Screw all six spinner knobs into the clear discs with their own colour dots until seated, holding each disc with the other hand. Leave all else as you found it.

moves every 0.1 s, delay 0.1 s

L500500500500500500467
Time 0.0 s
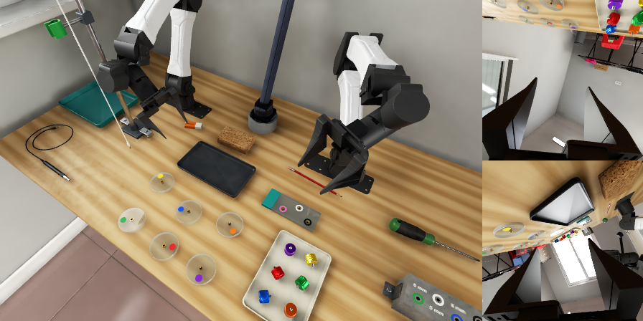C550 R450631389562554443576477561075 L532615328417539459548513413075

R501502493502501502500 L499502496500501499500
R503505483506502505500 L498505490500502497500
R506509468510505510500 L496510481500503494500
R511511455512509513500 L495513473499504491500
R515513446511513515500 L494515469499505490500
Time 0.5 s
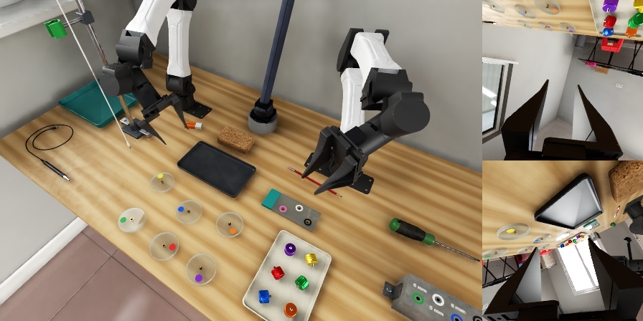C550 R452634380554565447581478555075 L531618323418544463546511412042

R518515442509516516500 L494515467499506490500
R518514440505517515500 L494515467499507489500
R517512439501519513500 L494516468499507489500
R515510444498518510500 L493516467499508490500
R514509452496516507500 L493514467498508490500
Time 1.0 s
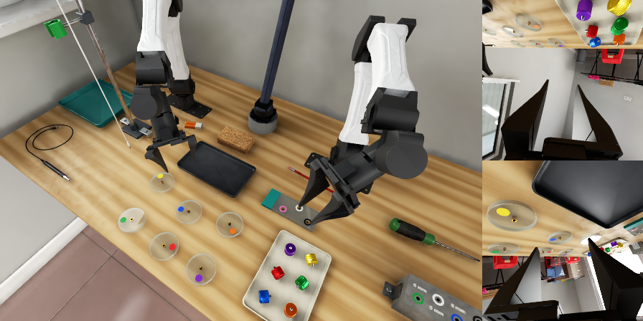C550 R458639358526577442594492533075 L529624312422555471538505408042

R511507464495512505500 L493514465498509490500
R508506475496509503500 L493514465498509490500
R505504484497506502500 L492515465499510491500
L492516465500510491500
R502500496499501500500 L492516465500511491500
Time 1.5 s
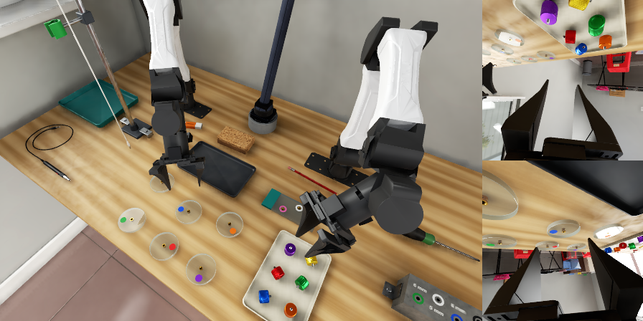C550 R462642345512575435598500518075 L526630298427566481525500403042

L493516465500511490500
L494515468501511491500
L495513472501510492500
L497511478501508494500
L498508484501506496500
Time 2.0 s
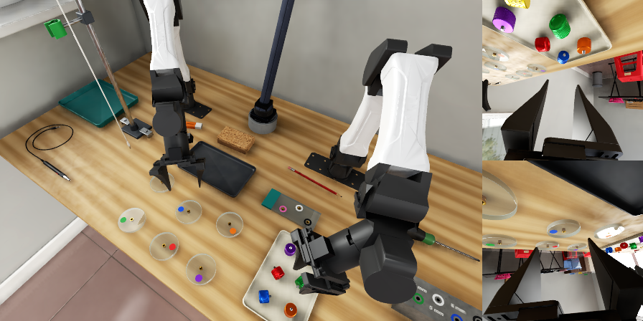C550 R462642345512575435598500517075 L524636284434575494509499400042

L498506490500504498500
L498503495
L500501498500501499500
hold
hold
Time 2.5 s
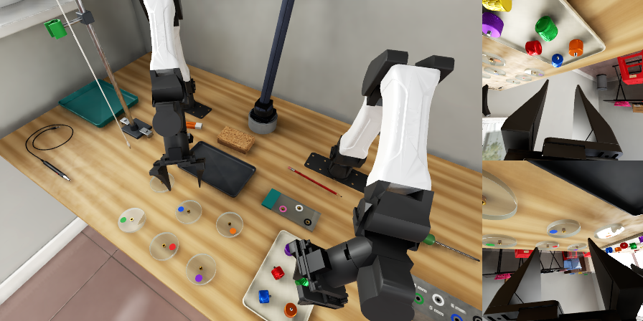C550 R462642345512575435598500517075 L523637281435576496506499400042

hold
R501507494 L496507500501500499500
R501515490 L492513501502500498500
R503524487 L486519503503500497500
R503529486 L481524505504500497500
R502527483501500499500 L478528505504500496500
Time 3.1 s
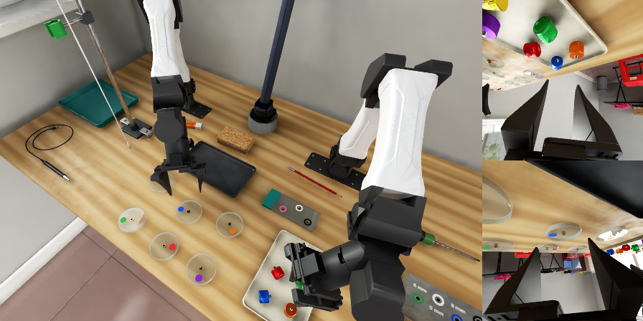C550 R462647342512575435598500517075 L520641282437577498505501400042

R504522481 L477529504504500496500
R504513479 L479529503504500497500
R504507479500500500500 L481527504503500497500
R503504482 L485525503
R501505488 L488520503
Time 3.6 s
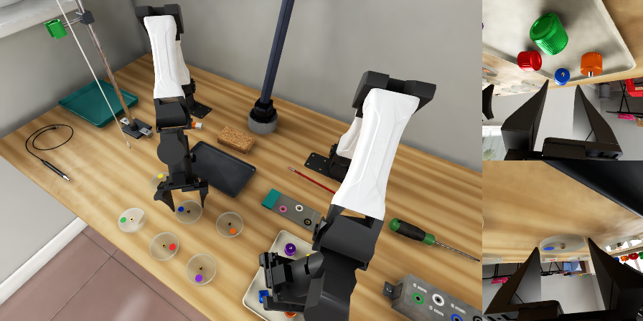C550 R464654334512575435598499518075 L511652283440580502505506400042

R500504493 L492515502501499499500
L495510501
L497507501
hold
hold
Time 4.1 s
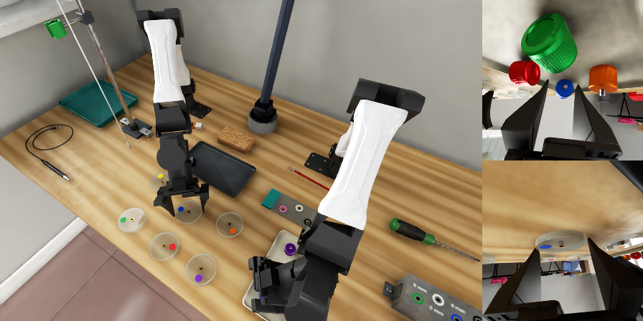C550 R464654332513575435598499518075 L508656283441581502506507400042

R500504498500500500487 L500503501501500499475
hold
hold
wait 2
R500505499501500500492 L500504502501500499492
hold
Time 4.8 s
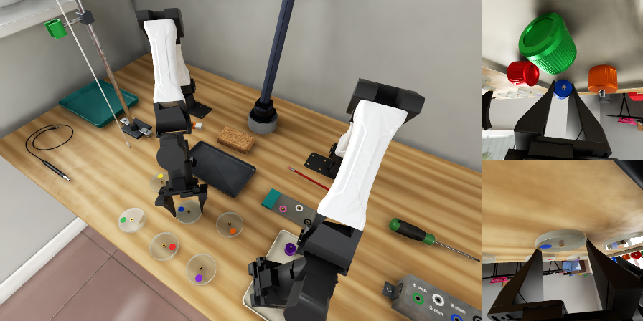C550 R464654332513575435598499518068 L508656283441580502506507400024

hold
hold
R499494504
R498484511
R497476525500501500500
R495474534
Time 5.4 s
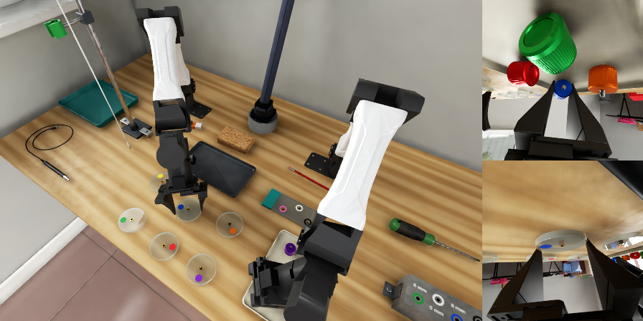C550 R464651336512576436598499518068 L508656283441580502506507400024

R493489533499502499500
R496507525
R497517515500501500500
R497515508
R497506501499501500500
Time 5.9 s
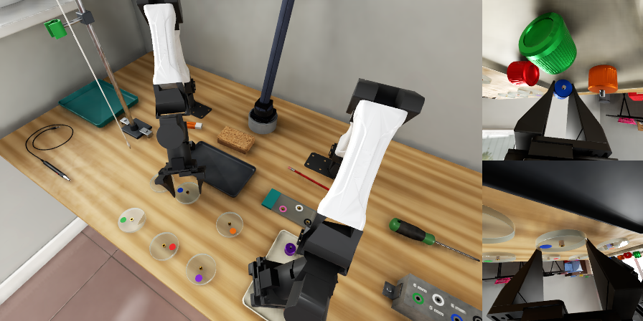C550 R461652346512576437599499516068 L508656283441580502506507400024

R499500498499501500500
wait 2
R498502498
R498504498
R498506498
R497507498 L501502502
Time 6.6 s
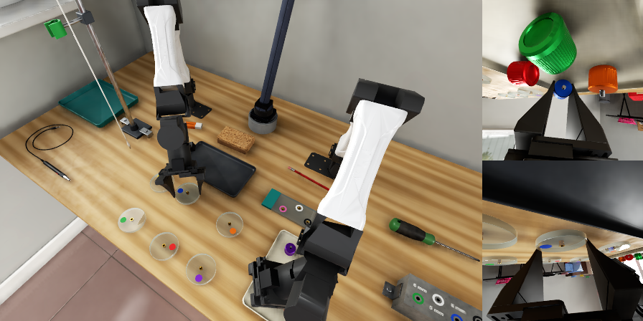C550 R461653346511576436599499516068 L508656283441580502506507400024

R497507499 L504494503
L506483506499501500500
R498506501 L501468514493504500500
R498506502501499500510 L493456521484507500500
L484458531477509500500
